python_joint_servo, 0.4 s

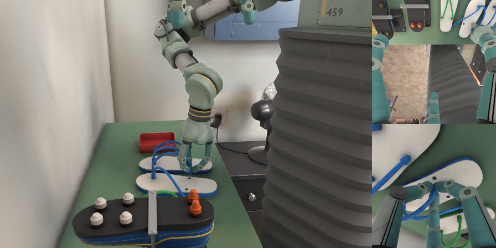R joints 51 56 -100 125 65 -90 35, 314 -279 835, 10 -10 -99, 31 95 -6, 7, tips 0 -11 146, 10 6 146, -11 7 146. L joints 110 1 -90 85 -107 112 -43, 446 -80 1241, 0 0 -100, 0 -100 0, 142, tips 0 82 147, 71 -41 147, -71 -41 147. Torso joints 507. Base. Camera 774 336 1257, -55 -76 -36, -81 59 0
right.servo_j([0.888, 0.969, -1.744, 2.175, 1.131, -1.571, 0.619])
right.gripper.move(0.007)
right.move_thumb(0.000, -0.011, 0.146)
right.move_index(0.010, 0.006, 0.146)
right.move_middle(-0.011, 0.007, 0.146)
left.servo_j([1.927, 0.021, -1.574, 1.479, -1.860, 1.963, -0.749])
left.gripper.move(0.142)
left.move_thumb(0.000, 0.082, 0.147)
left.move_index(0.071, -0.041, 0.147)
left.move_middle(-0.071, -0.041, 0.147)
torso.move(0.507)
base.move(0.000, 0.000, 0.000)

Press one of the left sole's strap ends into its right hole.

right.servo_j([0.870, 0.936, -1.772, 2.203, 1.051, -1.694, 0.704])
right.move_thumb(0.000, 0.007, 0.136)
right.move_index(-0.012, -0.006, 0.130)
right.move_middle(0.011, -0.007, 0.130)
